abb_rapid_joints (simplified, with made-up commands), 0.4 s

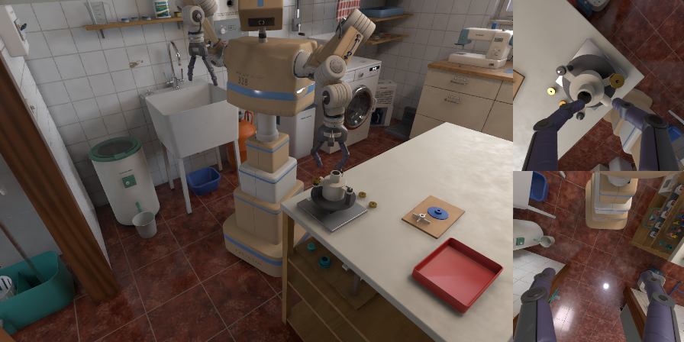R joints 147 0 -108 82 -84 58 75, 337 -83 384, 0 0 -100, 0 100 0, 126, tips 0 -74 146, 0 74 147. L joints -34 138 5 91 -49 37 -124, 376 517 191, -1 0 -100, 40 -92 0, 40, tips 0 29 146, 0 -28 146. Torso joints 516. Base. Camera 1150 822 702, -66 -52 -55, -60 80 -5
T_ROB_R: MoveAbsJ [147.0,-0.1,-108.2,81.8,-84.1,57.7,75.3], v10, fine, tool0;
T_ROB_R: g_MoveTo 126.1;
T_ROB_R: Set_thumb [0.0,-74.4,146.1];
T_ROB_R: Set_index [0.0,73.6,146.7];
T_ROB_L: MoveAbsJ [-33.7,138.0,4.9,90.7,-48.9,37.1,-123.9], v10, fine, tool0;
T_ROB_L: g_MoveTo 40.3;
T_ROB_L: Set_thumb [0.0,28.5,145.8];
T_ROB_L: Set_index [0.0,-28.3,146.3];
Set_torso [516.0];
Set_base [0.0,0.0,0.0];

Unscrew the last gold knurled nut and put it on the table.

T_ROB_R: MoveAbsJ [147.0,-0.1,-108.0,82.0,-84.1,57.6,75.6], v10, fine, tool0;
T_ROB_L: MoveAbsJ [-42.6,140.8,11.9,84.7,-48.0,37.7,-141.6], v150, fine, tool0;
T_ROB_L: g_MoveTo 40.9;
T_ROB_L: Set_thumb [0.0,28.5,145.9];
T_ROB_L: Set_index [0.0,-28.8,146.2];
Set_base [-0.1,0.0,0.0];
